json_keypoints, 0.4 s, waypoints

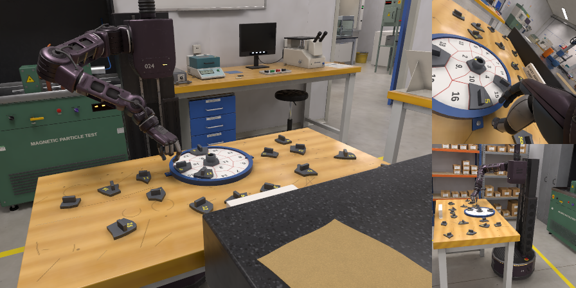R 451 -64 71, -1 2 -100, 67 74 1, 27, tips 13 19 104, 20 59 105, 6 59 105, -8 34 56, -18 33 50. Base. Camera 1412 -298 497, -86 36 -36, 40 92 -3
{"arm": {"points": [452.2, -66.0, 190.6, 435.5, -81.2, 70.4, 467.4, -46.3, 70.8], "thumb": [12.7, 19.2, 104.4], "index": [19.8, 59.1, 105.4], "middle": [5.5, 59.1, 105.3], "ring": [-8.4, 34.2, 55.8], "little": [-17.8, 32.9, 50.4]}, "base": [0.0, 0.0, 0.000]}

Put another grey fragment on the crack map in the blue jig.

{"arm": {"points": [466.1, -182.8, 190.0, 447.9, -189.5, 69.9, 483.8, -173.7, 70.0], "thumb": [12.7, 22.5, 103.9], "index": [19.8, 57.4, 104.9], "middle": [5.5, 57.3, 104.8], "ring": [-8.4, 34.2, 54.9], "little": [-17.9, 32.9, 49.8]}, "base": [0.1, 0.0, 0.000]}
